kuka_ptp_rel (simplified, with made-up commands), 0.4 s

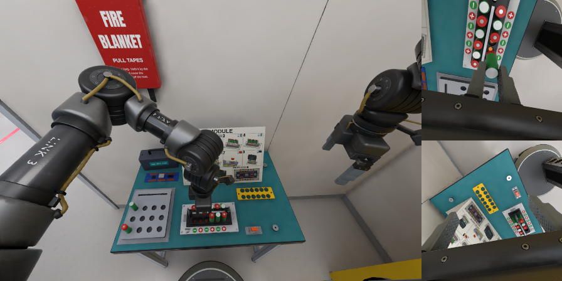R joints 145 53 -126 135 -76 28 -89, 373 -355 375, 0 0 -100, -96 28 0, 110. L joints 99 -4 -110 121 -68 -2 123, 348 13 171, 0 1 -100, -100 -1 0, 20. Torso joints 851. Base. Head -2 45. Camera 131 -4 711, 71 -2 -70, -3 -100 0

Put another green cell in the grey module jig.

R: PTP_REL {A1 0.31, A2 0.49, A3 -0.10, A4 0.20, A5 -0.23, A6 0.04, A7 -0.27}
L: PTP_REL {A1 -8.72, A2 -1.79, A3 -5.68, A4 -6.79, A5 1.77, A6 -7.36, A7 -4.97}
L: GRIP(9.6)
